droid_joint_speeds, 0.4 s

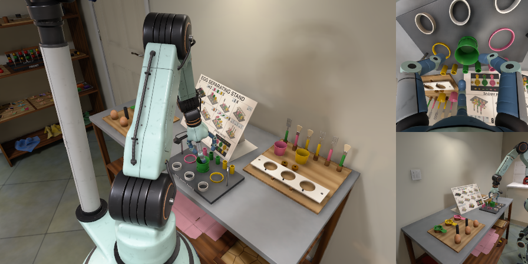R joints -35 29 115 -30 33 17, 399 217 928, 16 -16 -97, 73 69 0, 71, tips 0 -43 146, 37 22 146, -38 22 146. Torso joints 309. Base. Camera -199 -378 1596, 57 60 -55, 71 -70 -2

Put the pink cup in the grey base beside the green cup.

[0.26, -0.09, -0.01, 0.03, -0.02, -0.45, 0.49, 0.000, 0.000, 0.000, 0.000, 0.000, 0.000, 0.000, 0.000, 0.000, 0.000, 0.000, 0.000, 0.000]
